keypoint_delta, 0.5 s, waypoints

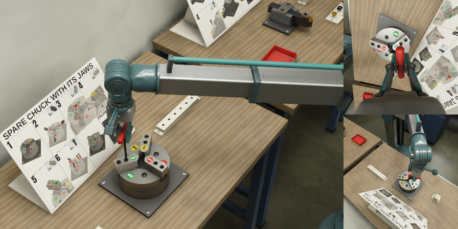R -145 1153 1033, 0 100 0, -98 0 22, 14. Base. Camera 1390, 0 72 70, 100 1 0

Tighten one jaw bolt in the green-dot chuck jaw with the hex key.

R500501500476500525524500475 B499500500
